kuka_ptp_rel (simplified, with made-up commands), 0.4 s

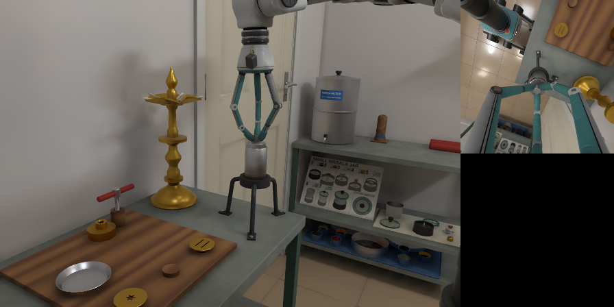R joints 116 50 -113 126 102 -80 78, 474 -193 218, -5 -3 -100, 99 -11 -4, 11, tips 0 -12 199, 10 5 200, -11 6 199. Torso joints 356. Camera 78 528 400, 52 -81 -27, -84 -55 2

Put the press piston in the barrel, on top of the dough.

PTP_REL {A1 -0.74, A2 -0.21, A3 -1.18, A4 0.10, A5 -1.36, A6 1.28, A7 0.26}
GRIP(0.0)
SET_index({index_x -1.1, index_y 1.4, index_z -0.9})
